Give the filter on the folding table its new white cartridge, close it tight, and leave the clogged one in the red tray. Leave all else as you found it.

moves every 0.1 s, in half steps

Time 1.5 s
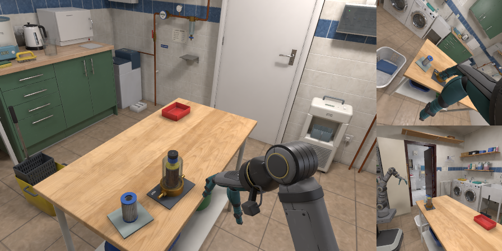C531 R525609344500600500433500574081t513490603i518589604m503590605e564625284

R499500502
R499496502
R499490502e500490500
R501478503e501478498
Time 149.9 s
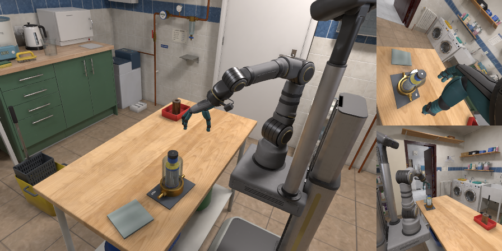C531 R513615438500600500400500510070t512498604i518580606m503580605e608568477

R503506504500496500500
hold
R499500502
hold
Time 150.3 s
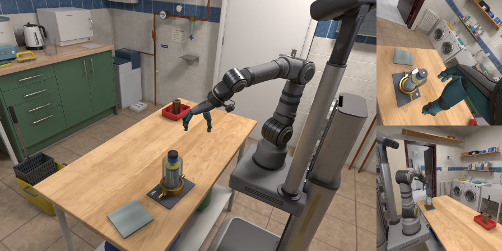C531 R514616438500600500400500508070t512498604i518580606m503580605e609569477

hold
hold
hold
R498500504
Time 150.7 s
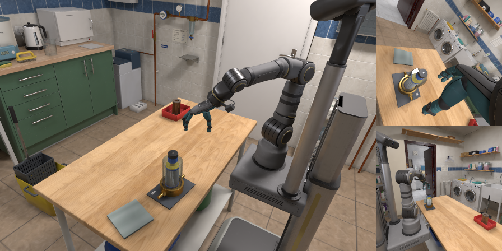C531 R514616438500600500400500508070t512498604i518580606m503580605e609569477

hold
hold
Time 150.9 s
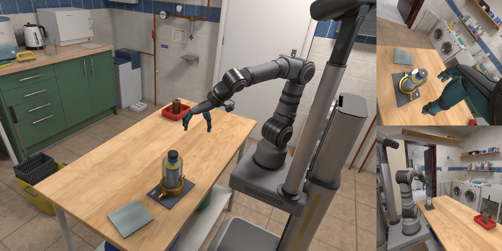C531 R514616438500600500400500508070t512498604i518580606m503580605e609569477

R499500502
hold
hold
hold
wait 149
done
